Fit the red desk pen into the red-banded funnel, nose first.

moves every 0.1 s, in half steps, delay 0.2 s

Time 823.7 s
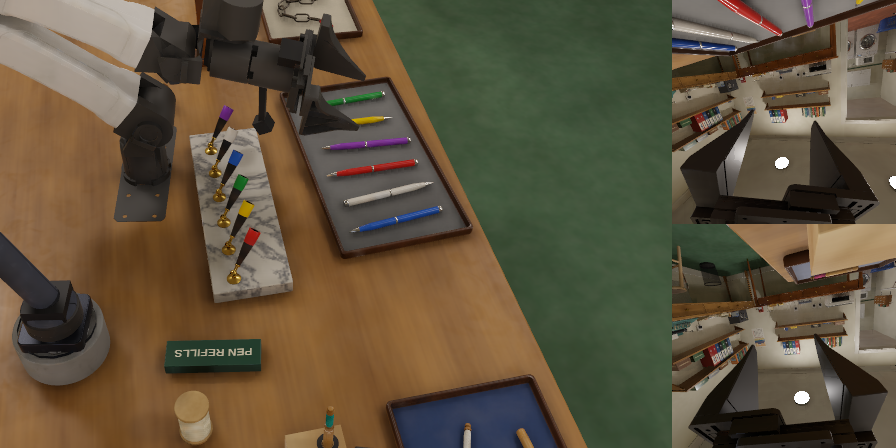C548 R527660300598517506493506600075 L520660450598517492514464592075

hold
L500494500499498507500
L502484499496492518493
L504468500491486536500
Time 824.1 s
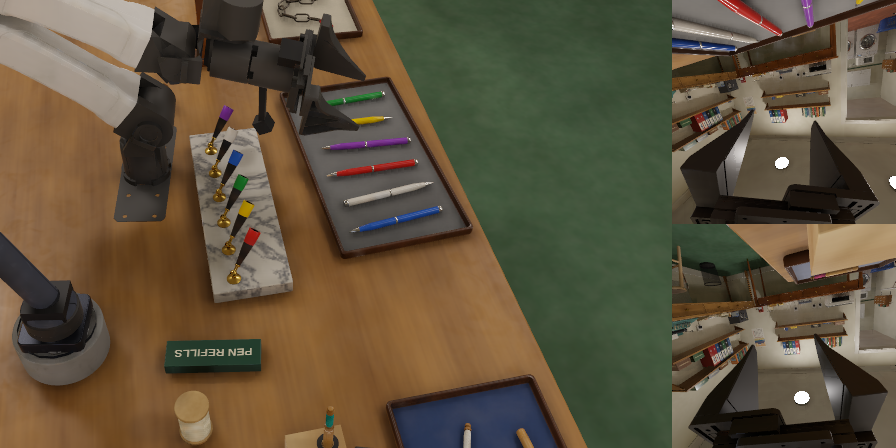C548 R527660300598517506493506600075 L520660449598517492514465592075

L504454500487480554488
L508446498484476566500
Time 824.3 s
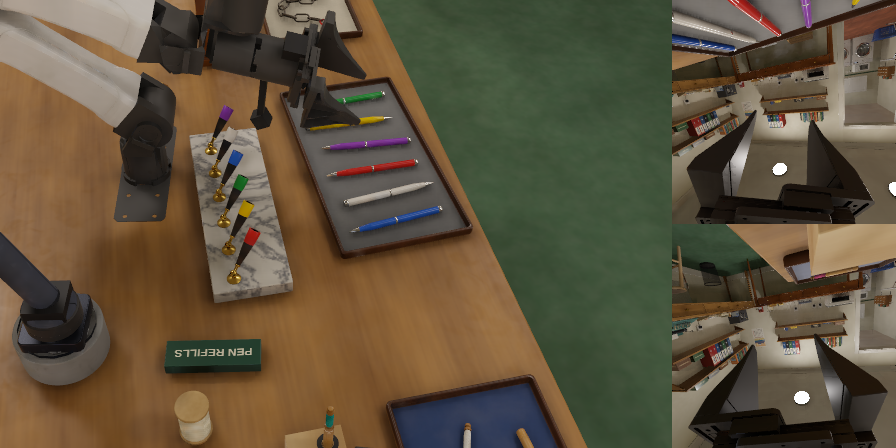C548 R527660300598517506493506600075 L521658449597524494513467593068

L515448495483472572485
L521476492482472574500
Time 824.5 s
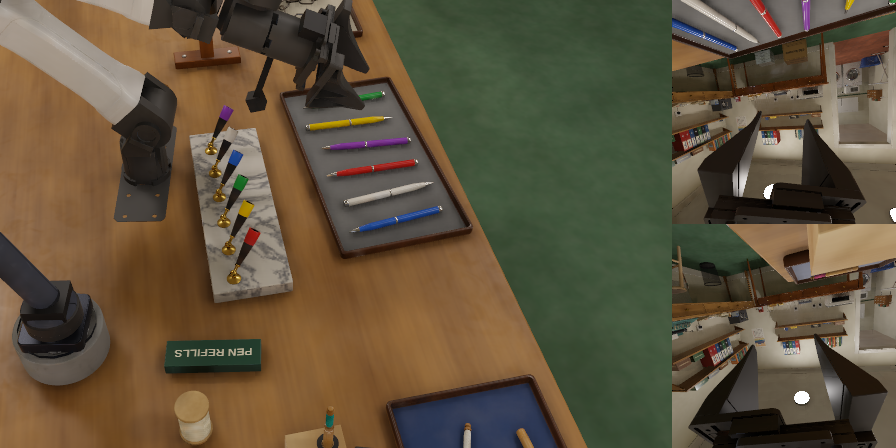C548 R527660300598517506493506600075 L521653450591541499513474596056

L521518492482472574493
L519554493483472576500
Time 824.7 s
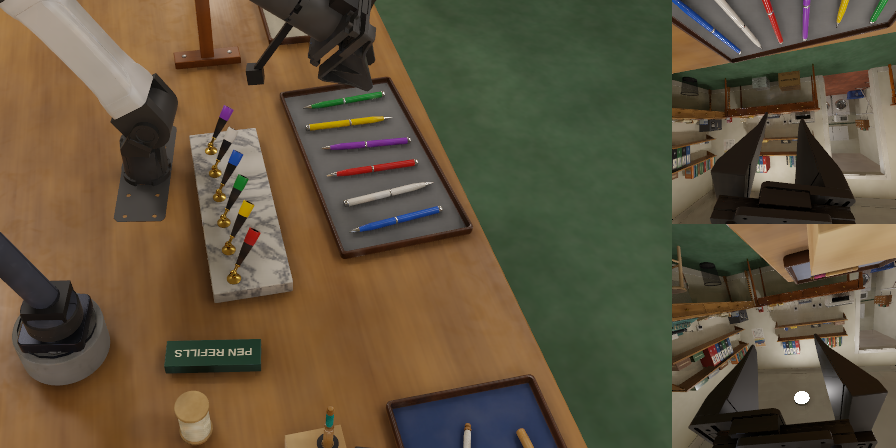C548 R527660300598517506493506600075 L523648449579561504509482598041

L512572494483470576500
L506578495483470576500
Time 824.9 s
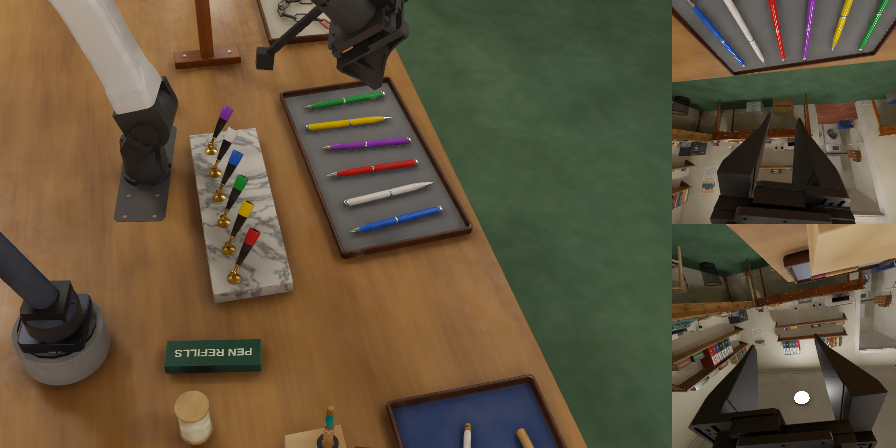C548 R527660300598517506493506600075 L525650448561579507503489599034

L499578494482472574500
L495572494483474569500
